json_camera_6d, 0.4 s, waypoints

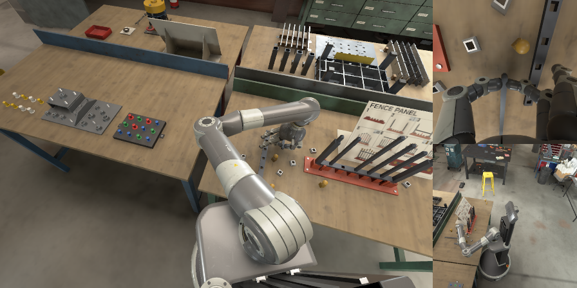R 335 12 994, -6 53 85, -96 -27 9, 5, tips 0 -17 157, 30 102 173, 0 12 159, -30 103 173. Base. Head -10 58. Camera 888, 0 -53 -85
{"arm": {"position": [0.335, 0.012, 0.994], "rotation": [-0.274, 0.807, -0.523, -0.960, -0.266, 0.092], "gripper": 0.005, "thumb": [0.000, -0.017, 0.157], "index": [0.030, 0.102, 0.173], "middle": [0.000, 0.012, 0.159], "ring": [-0.030, 0.103, 0.173]}, "base": [0.000, 0.000, 0.000], "head": [-0.176, 1.014]}

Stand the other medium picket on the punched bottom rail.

{"arm": {"position": [0.337, -0.044, 0.912], "rotation": [-0.269, 0.712, -0.649, -0.958, -0.270, 0.100], "gripper": 0.000, "thumb": [0.000, -0.004, 0.149], "index": [0.030, 0.095, 0.176], "middle": [0.000, -0.010, 0.145], "ring": [-0.030, 0.098, 0.175]}, "base": [0.000, 0.000, 0.000], "head": [-0.176, 1.014]}
